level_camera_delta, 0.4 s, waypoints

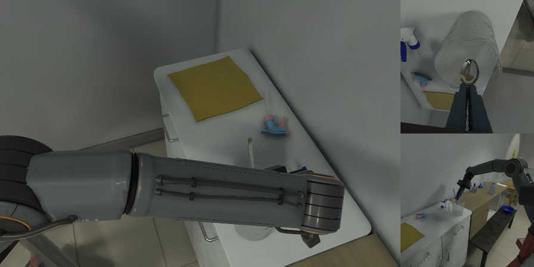R 128 695 413, -18 78 60, -95 2 -31, 5. Camera 869, 0 78 62, 100 0 0

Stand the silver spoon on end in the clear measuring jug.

R503568494499500500495
